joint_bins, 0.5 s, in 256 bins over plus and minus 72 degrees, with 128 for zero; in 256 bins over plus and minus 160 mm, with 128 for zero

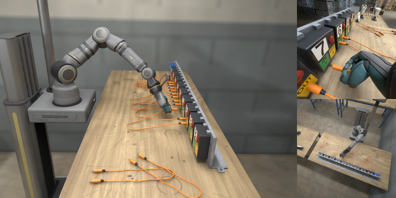R joints -39 49 -52 99 18 21 101, 597 -88 895, 59 16 -80, -7 -97 -24, 0, tips 14 28 91, 16 44 92, 6 37 57. Torso joints 539. Base. Camera 444 -1153 1422, 3 92 -40, 100 -3 3

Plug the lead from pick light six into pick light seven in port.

128 128 128 128 128 128 128 2 128 128 128 128 128 128 128 128 128 128 128 128 128
